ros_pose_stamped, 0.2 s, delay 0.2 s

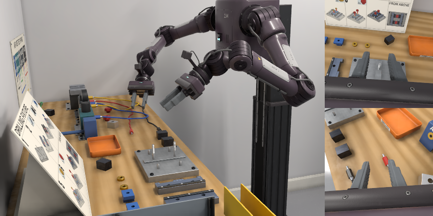R 529 7 955, 34 72 -61, 90 -43 0, 34. L 521 420 1058, 82 0 -58, 0 -100 0, 34. Base. Camera 826 1514 1358, -25 -93 -26, -96 27 -4
right_pose: {position: {x: 0.5286, y: 0.0065, z: 0.9546}, orientation: {x: -0.758, y: -0.479, z: -0.375, w: 0.235}}
right_gripper: {position: 0.0344}
left_pose: {position: {x: 0.5207, y: 0.4200, z: 1.0581}, orientation: {x: 0.888, y: 0.003, z: 0.460, w: 0.001}}
left_gripper: {position: 0.0344}
base: {forward: 0.0000, left: 0.0000, turn_left: 0.000}

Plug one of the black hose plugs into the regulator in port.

right_pose: {position: {x: 0.4935, y: 0.0281, z: 0.9443}, orientation: {x: -0.683, y: -0.581, z: -0.337, w: 0.289}}
left_pose: {position: {x: 0.5208, y: 0.4202, z: 1.0579}, orientation: {x: 0.888, y: 0.003, z: 0.460, w: 0.001}}
base: {forward: -0.0002, left: 0.0000, turn_left: 0.000}
